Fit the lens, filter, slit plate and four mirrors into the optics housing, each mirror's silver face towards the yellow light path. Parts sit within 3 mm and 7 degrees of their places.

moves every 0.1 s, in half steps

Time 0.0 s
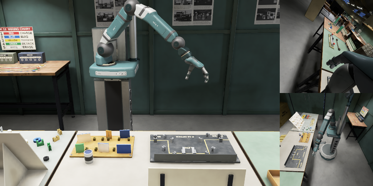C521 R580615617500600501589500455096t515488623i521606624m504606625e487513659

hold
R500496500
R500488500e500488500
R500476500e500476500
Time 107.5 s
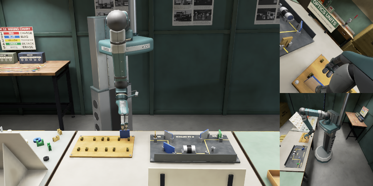C521 R476659557498600493506493400034t515522624i521571625m504571625e473524562

R499506497t500504500i500496500m500496500
R499516497
R500528500t500504500i500496500m500496500
R500536500t500504500i500496500m500496500
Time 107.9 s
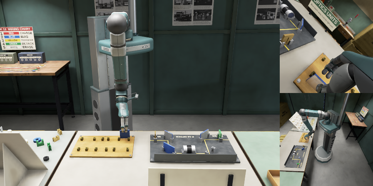C521 R476664557498600493506493400025t515526624i521567625m505566625e472528562

R500530500i500496500
R500520500t500503500i500496500m500496500
Rt500503500i500496500m500496500
R500502500t500504500i500496500m500496500
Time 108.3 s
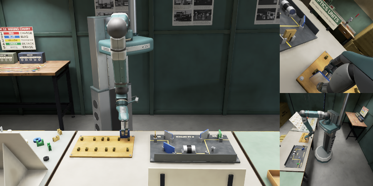C521 R476668556498600493506493400017t516530624i521562625m505561625e473533561

Ri500496500m500496500
Rt499504500i500496500m500496500
Rt499504500i500496500m500496500
Rt500504500i500496500m500496500
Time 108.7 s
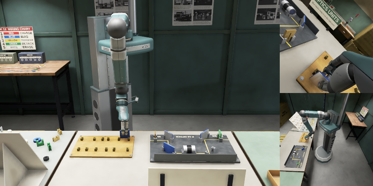C521 R476668556498600493506493400007t515535624i521557625m505557625e473533561

Rt500504500i500495500m500496500
Rt500504500i500495500m500496500
Rt500499500i500499500m500496500
Rt500504499i499498499m500500499
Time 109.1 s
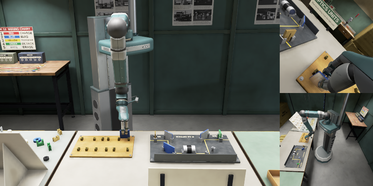C521 R476668556498600493506493400004t515535625i521554626m505553626e473533561

Rt501508497i499496498m500500499
Rt501510497
Ri500495498m500498499
Rt501507498m500497499
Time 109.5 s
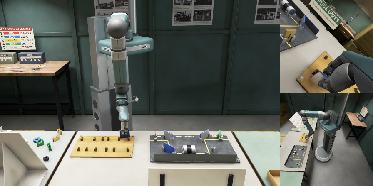C521 R476668556498600493506493400002t515537624i521554625m504555625e473533561

hold
R500498500
R500484500
R500466500
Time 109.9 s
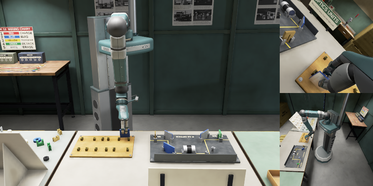C521 R476665556498600493506493400002t515537624i521554625m504554625e473531561

R500442500
R503424499
R511430497500496500500
R524446491502492501500
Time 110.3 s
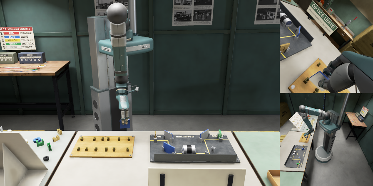C521 R478651556498600493508493401002t515537624i521554625m504554625e473517563

R545470483502486501500
R567490475500480500500
R583498469500476500500
R595498465500474500500
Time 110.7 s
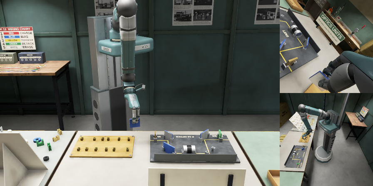C521 R493648550498600493524494403002t515537624i521554625m504554625e484510566

R600500463500476500500
R602500464500476500500
R602498464500478500500
R602498464500480500500
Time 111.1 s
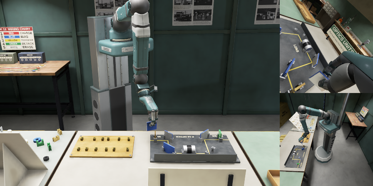C521 R515648542499600493540494409002t515537624i521554625m504554625e498509570

R602500464500480500500
R601500466500482500500
R601498466500482500500
R602498464500484500500
